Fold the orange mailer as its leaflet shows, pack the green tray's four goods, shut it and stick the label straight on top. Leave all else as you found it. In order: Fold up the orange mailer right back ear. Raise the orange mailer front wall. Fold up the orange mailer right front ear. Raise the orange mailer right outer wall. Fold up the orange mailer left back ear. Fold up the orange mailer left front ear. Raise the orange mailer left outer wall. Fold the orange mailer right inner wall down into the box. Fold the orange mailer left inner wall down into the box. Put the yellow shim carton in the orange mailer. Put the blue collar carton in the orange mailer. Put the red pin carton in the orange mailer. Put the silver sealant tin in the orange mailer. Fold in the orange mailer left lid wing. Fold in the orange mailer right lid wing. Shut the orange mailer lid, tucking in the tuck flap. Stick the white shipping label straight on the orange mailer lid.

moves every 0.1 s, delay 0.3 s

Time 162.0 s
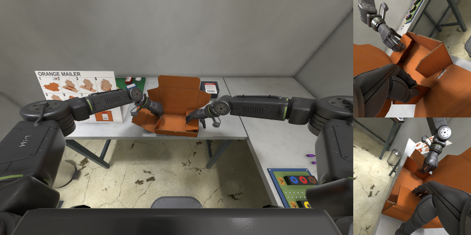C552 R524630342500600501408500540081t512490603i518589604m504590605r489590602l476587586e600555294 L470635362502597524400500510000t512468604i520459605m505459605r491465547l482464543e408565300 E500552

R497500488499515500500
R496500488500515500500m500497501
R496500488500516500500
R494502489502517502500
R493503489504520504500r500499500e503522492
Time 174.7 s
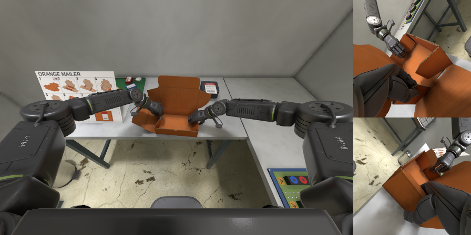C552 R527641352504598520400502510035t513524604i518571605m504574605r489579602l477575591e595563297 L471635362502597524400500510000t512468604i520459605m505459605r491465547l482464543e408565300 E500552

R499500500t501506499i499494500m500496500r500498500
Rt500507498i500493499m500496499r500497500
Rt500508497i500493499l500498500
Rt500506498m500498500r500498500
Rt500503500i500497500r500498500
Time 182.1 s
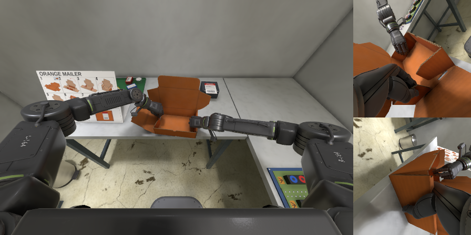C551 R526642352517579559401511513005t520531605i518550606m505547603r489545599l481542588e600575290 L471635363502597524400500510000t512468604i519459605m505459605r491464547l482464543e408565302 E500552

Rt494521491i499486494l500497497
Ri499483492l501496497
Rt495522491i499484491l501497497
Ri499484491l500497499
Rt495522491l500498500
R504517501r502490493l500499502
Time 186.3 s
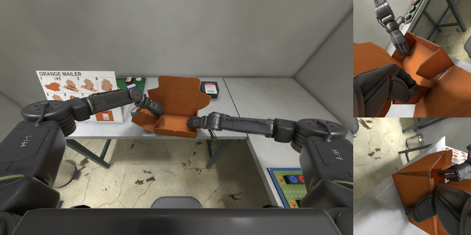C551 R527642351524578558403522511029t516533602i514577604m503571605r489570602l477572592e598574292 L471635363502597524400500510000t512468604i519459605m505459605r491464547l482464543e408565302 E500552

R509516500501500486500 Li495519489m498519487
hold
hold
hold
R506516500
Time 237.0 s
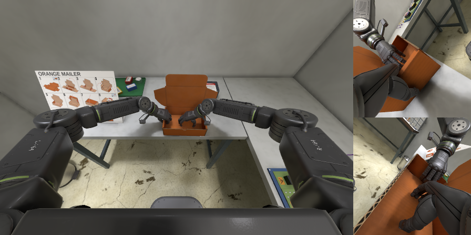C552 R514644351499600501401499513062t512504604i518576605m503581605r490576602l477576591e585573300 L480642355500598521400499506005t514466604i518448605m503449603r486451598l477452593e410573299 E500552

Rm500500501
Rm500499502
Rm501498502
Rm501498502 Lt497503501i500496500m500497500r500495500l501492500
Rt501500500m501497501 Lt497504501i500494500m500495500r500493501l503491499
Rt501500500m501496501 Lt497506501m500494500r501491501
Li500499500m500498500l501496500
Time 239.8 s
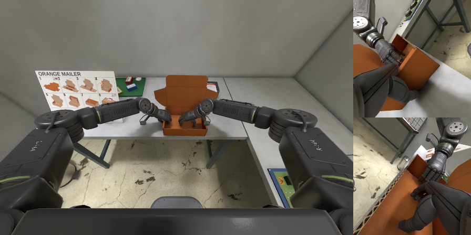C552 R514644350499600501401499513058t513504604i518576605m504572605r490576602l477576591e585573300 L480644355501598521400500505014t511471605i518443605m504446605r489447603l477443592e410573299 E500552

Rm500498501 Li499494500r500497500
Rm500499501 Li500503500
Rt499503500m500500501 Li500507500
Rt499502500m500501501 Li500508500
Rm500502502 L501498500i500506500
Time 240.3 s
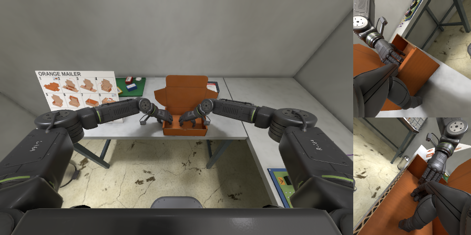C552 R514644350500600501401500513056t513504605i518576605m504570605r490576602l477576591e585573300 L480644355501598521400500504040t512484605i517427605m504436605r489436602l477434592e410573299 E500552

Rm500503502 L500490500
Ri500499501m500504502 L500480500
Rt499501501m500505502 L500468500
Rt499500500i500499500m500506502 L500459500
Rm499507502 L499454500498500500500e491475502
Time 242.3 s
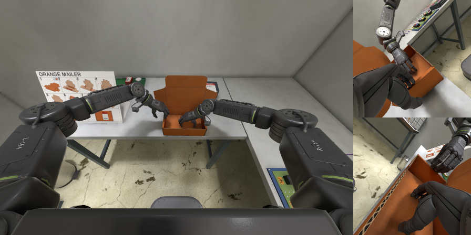C551 R514644351499600501401499514065t512500604i518575605m503581605r490576602l477576591e585573301 L475627354502600501400502503034t512485605i517439604m504439603r489436602l477434592e407567301 E500552

Rm501500501 Li502494502m499494505
Rt500502500m501499501 Lm499493505
Rt500501500m501499501 Li502494502
Rm501498501 Li502494501m499493505
Rm501498501 Li502493501m499492505
Rm501497501
Rt500497500i500503500m501500501r500503500l500504499 L498510499t500505500i502488501m499486505r500496500l500496500
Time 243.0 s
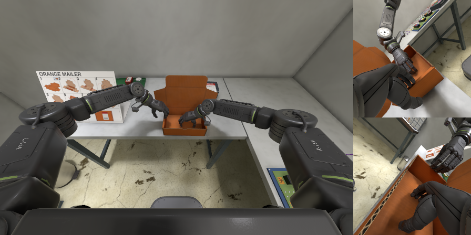C551 R514644351499600501401499514062t512503604i518575605m503579605r490576602l477576591e585573301 L475627354503600501400503503034t512485605i517438606m504438604r489436602l477434592e407567301 E500552

L498497499t500510500i502481500m498479504r500490500l500490499e500490503
R501492500 L496483497499498504500t500514500i502476497m498471502r500486500l500487498
R502470500 L492471494499495503500i499491498m499470500
R502448499499499499500e512469502 L485465488500490501500i498501500m501495498
R502432497m500500499 L476471480500485501500i498506501m501509499
R508433492500502500500 L469480475500482500500m501512500
R521442487500507500500 L465486474500480500500
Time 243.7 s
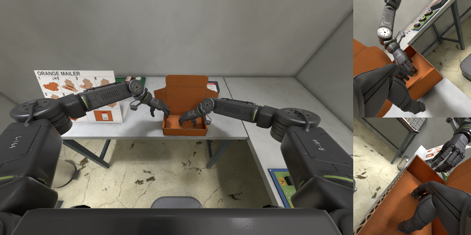C552 R514639349500600500401500513066t512500604i518578605m504579606r490579602l477580590e588568298 L473620351500600500400500500073t512498605i519416604m502409606r489422602l477421590e402560296 E500552

R536456481500514500500m499500500 L465489475500479500500
R548470475499519500500e546477464 L466489475499478500500m500501499
R555480471499522500500e548479456 L466489475499478500500
R557486469500524500500 L466489474500479500500
R558488468500524500500 L465490474500479500500
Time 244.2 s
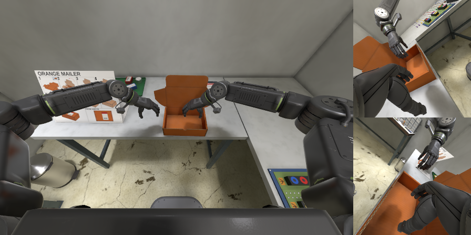C552 R521616347500600501402500520066t512500604i518578605m504579605r490579602l477580590e598557295 L462613343500600501403500476066t512500605i518421605m503421606r489421602l477420590e389555286 E500552

R557488469500524500500 L465489475500479500500
R558488469499524500500 L465489475499479500500
R558488469499524500500 L465489475499479500500
R548490474499520500500 L471491480500482500500
R530494483500513500500 L482495487
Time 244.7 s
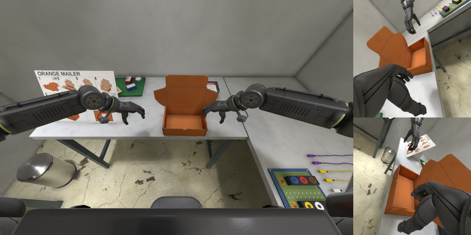C552 R546608334500600501416500554066t512500604i518578605m503579605r490579602l477580590e620550268 L445608332500600501417500444066t512500605i518421605m503422605r489421602l477420590e375551264 E500552

hold
hold
hold
hold
hold
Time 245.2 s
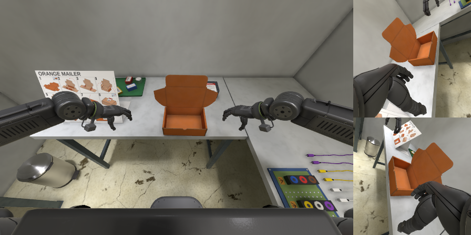C552 R561605326500600501429499571066t512500604i518578605m503579605r490579602l477580590e625550255 L436605326500600501429501429066t512500605i518421605m503422605r489421602l477420590e371550255 E500552

L500499498500500500500
hold
R500500499 L500500499
hold
hold
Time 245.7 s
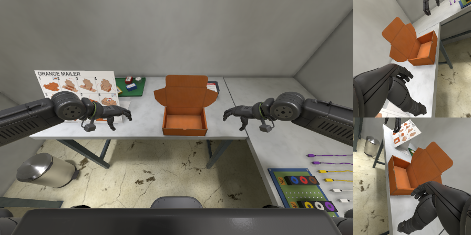C552 R561605326500600501429500571066t512500604i518578605m503579605r490579602l477580590e625550254 L436605326500600500429500429066t512500605i518421605m503422605r489421602l477420590e371550255 E500552

hold
R512499480500498500500t500497500i500503500m500503500r500503500l500502499 L488502482
R523499462500496500500 L476504465500499500500
R532498447500494500500i500503500 L466506452
R534497441500493500500 L464506446500498500500
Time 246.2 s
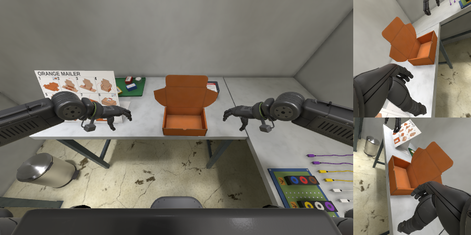C552 R561605326500600501429500571066t512500604i518578605m503579605r490579602l477580590e625550254 L436605326500600500429500429066t512500605i518421605m503422605r489421602l477420590e371550254 E500552

R534498441499493500500 L463507446
R534498444499493500500e491502428 L463508448499498500500e506498429
R534499445499493500500e486503428 L463508449e513500427
R534498444499492500500e480506431 L463508448
R534498442499492500500 L463507447500499500500
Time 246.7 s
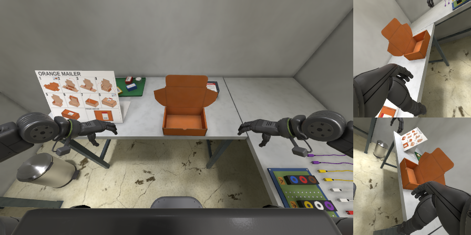C552 R576604303500600501423500564072t512497604i518582605m503582605r490582602l477582589e627550224 L421608305500600501431501428066t512500605i518421605m503422605r489421602l477420590e369549225 E500552

R534498442500493500500 L463507447500498500500
R535499443500493500500 L462507448e531500440
R535499443499493500500e467496449 L464507451
R534499444499493500500e468481457 L475505465499499500500e521501468
R533498447499493500500e472468467 Le513500483
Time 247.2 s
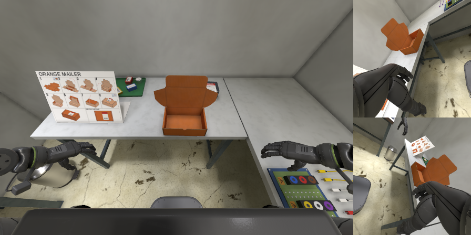C552 R590604279500600501417500556072t512497604i518582605m503582605r490582602l477582589e616552196 L405612283500600501432501426066t512500605i518421605m503422605r489421602l477420590e379549197 E500552

R523498463e481471480 L495501494
R513499481
R505500494
hold
hold
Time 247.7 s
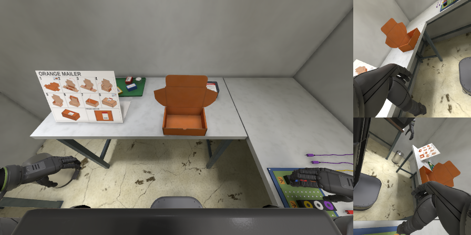C552 R601603261500600501413499549072t512497604i518582605m503582605r490582602l477582589e607545183 L399613274500600500433500426066t512500605i518421605m503422605r489421602l477420590e385549188 E500552

hold
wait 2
R500500502
R500501503
hold
hold
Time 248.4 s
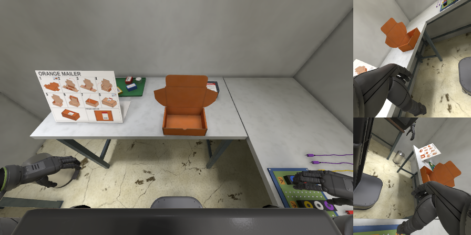C552 R602603260500600500413500549072t512497604i518582605m503582605r490582602l477582589e606543182 L399613274500600500433500426066t512500605i518421605m503422605r489421602l477420590e385549188 E500552

hold
hold
B502502502
B506507506
B511514511
B517521517
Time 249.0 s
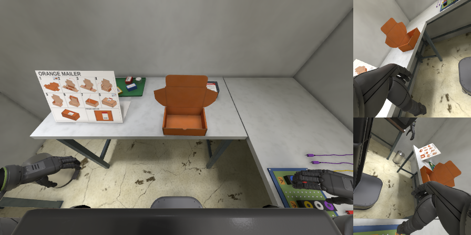C552 R602604261500600500413500549072t512497604i518582605m503582605r490582602l477582589e606543183 L399613274500600500433500426066t512500605i518421605m503422605r489421602l477420590e385549188 E500552

B523528522
B528534527
B532540532
B535545536
B537548538
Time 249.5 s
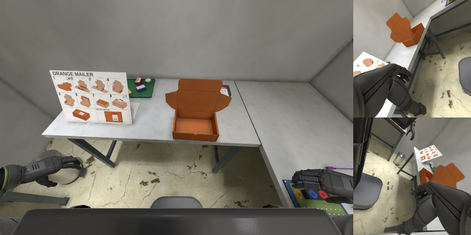C551 R602604261500600500413500549072t512497604i518582605m503582605r490582602l477582589e607543181 L398613274500600500433500426066t512500605i518421605m503422605r489421602l477420590e385549188 E500552

B539551540
B541554542
B543555544
B543554544
B542553543
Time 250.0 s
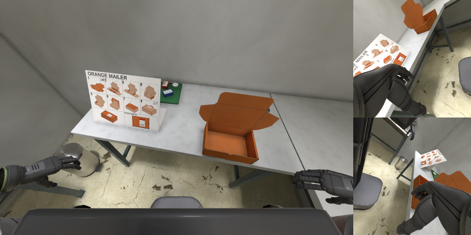C552 R602604261500600500413500549072t512497604i518582605m503582605r490582602l477582589e608543179 L399613274500600500433500426066t512500605i518421605m503422605r489421602l477420590e387549187 E500552

B540552541
B538549539
B535545536
B532541532
B528535528
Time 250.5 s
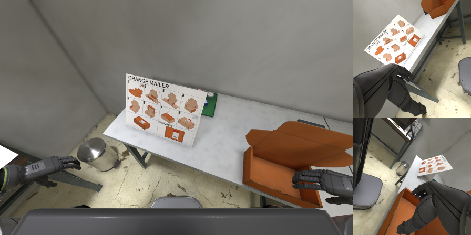C552 R602604261500600500413500549072t512497604i518582605m503582605r490582602l477582589e606543182 L399613274500600500433500426066t512500605i518421605m503422605r489421602l477420590e385549187 E500552

B523529523
B518522518
B513516513
B507509507
hold
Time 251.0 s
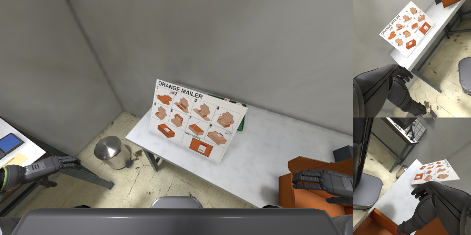C552 R602603260500600500413500549072t512497604i518582605m503582605r490582602l477582589e608543180 L399613274500600500433500426066t512500605i518421605m503422605r489421602l477420590e387549187 E500552

hold
hold
hold
hold
hold
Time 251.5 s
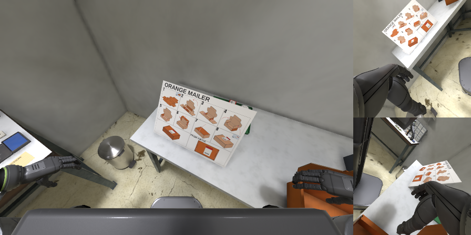C552 R602604261500600500413500549072t512497604i518582605m503582605r490582602l477582589e606543183 L399613274500600500433500426066t512500605i518421605m503422605r489421602l477420590e385549188 E500552

hold
hold
hold
R492499520500504500500
R483497541500507500500
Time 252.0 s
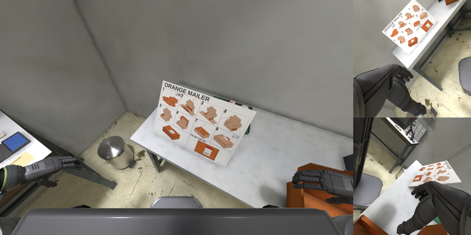C552 R602604261500600500413500549072t512497604i518582605m503582605r490582602l477582589e606543183 L399613274500600500433500426066t512500605i518421605m503422605r489421602l477420590e385549188 E500552

R476496557500510500500
R475496562500510500500
R477496563502508500500
R482497563505504499500
R491498561508496498500
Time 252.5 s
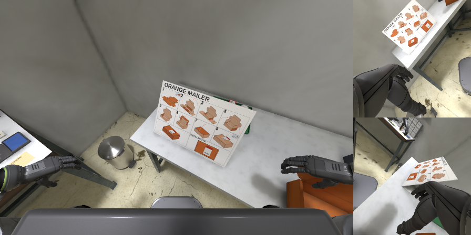C552 R596603276500600499418501557072t512497604i518582605m503582605r490582602l477582589e615542194 L399613274500600500433500426066t512500605i518421605m503422605r489421602l477420590e385549188 E500552

R499500558511489496500
R507501554513485495500
R511502550513483495500
R513502547513482495500
R514502545513481495500
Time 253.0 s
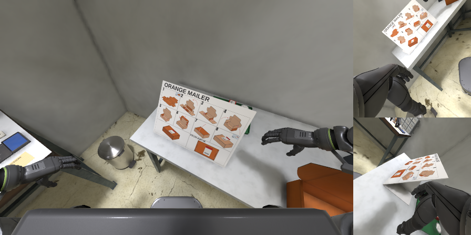C552 R592602301503599510414498551072t512497604i518582605m503582605r490582602l477582589e625545216 L399613274500600500433500426066t512500605i518421605m503422605r489421602l477420590e385549188 E500552

R514502544514481494500
R514502544513481494500
R513502544513481494500
R512502542512482495500
R509501529509488496500
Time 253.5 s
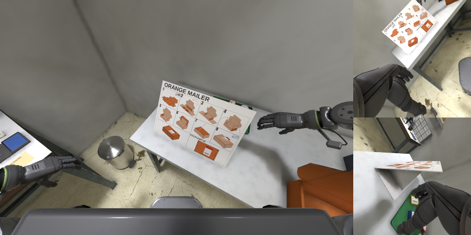C552 R598603321505596529403497526072t512497604i518582605m503582605r490582602l477582589e628549233 L399613274500600500433500426066t512500605i518421605m503422605r489421602l477420590e385549188 E500552

R505500515
hold
hold
hold
hold
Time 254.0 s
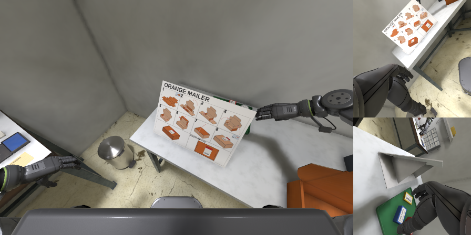C552 R602604332504592540400500509072t512497604i518582605m503582605r490582602l477582589e627550243 L399613274500600500433500426066t512500605i518421605m503422605r489421602l477420590e385549187 E500552

hold
hold
hold
R499499498
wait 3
R485505514501496500500
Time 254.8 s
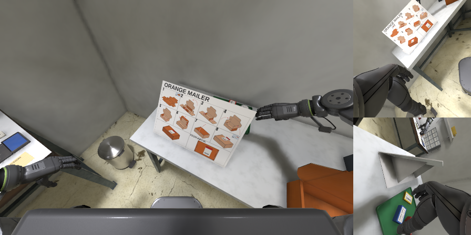C552 R601604332504591540400500510072t512497604i518582605m503582605r490582602l477582589e627550243 L399613274500600500433500426066t512500605i518421605m503422605r489421602l477420590e385549188 E500552

R470511528503492500500
R458515540503489500500
R454516543504489500500e487508554
R453516543504489501500e483506555
R454515543504489501500e479509553
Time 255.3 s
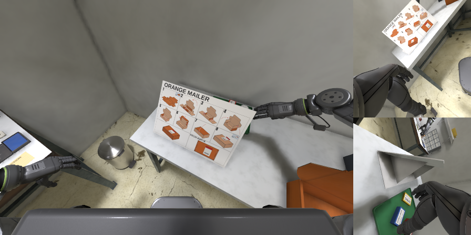C552 R597605336502591541400500506072t512497604i518582605m503582605r490582602l477582589e627551248 L399613274500600500433500426066t512500605i518421605m503422605r489421602l477420590e385549188 E500552

R454515542504488500500e475509553
R454516542504489500500
R455520541504489500500
R459527538504490500500
R470540527503493500500
